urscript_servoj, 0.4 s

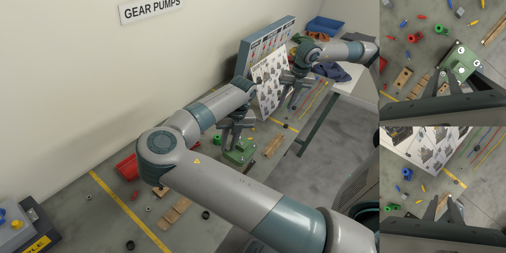R joints 101 74 -93 130 -83 94 -64, 438 -383 172, 0 0 -100, -87 -50 0, 30. L joints 96 18 -90 113 95 -89 51, 497 3 158, 0 0 -100, -69 -73 0, 27. Torso joints 713. Base. Camera 271 525 777, 45 -56 -69, -76 -65 4
servoj([1.7694, 1.2869, -1.6291, 2.2639, -1.4498, 1.6357, -1.1132]) # right
rq_move(196) # right
servoj([1.6720, 0.3188, -1.5779, 1.9645, 1.6650, -1.5573, 0.8858]) # left
rq_move(201) # left
set_torso([0.713])
set_base([0.000, 0.000, 0.0000])

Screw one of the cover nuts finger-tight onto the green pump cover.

servoj([1.7668, 1.2872, -1.6308, 2.2648, -1.4530, 1.6329, -1.1129]) # right
servoj([1.6936, 0.3210, -1.6071, 1.9675, 1.6742, -1.5240, 1.8990]) # left
set_torso([0.714])
set_base([0.000, 0.000, -0.0002])
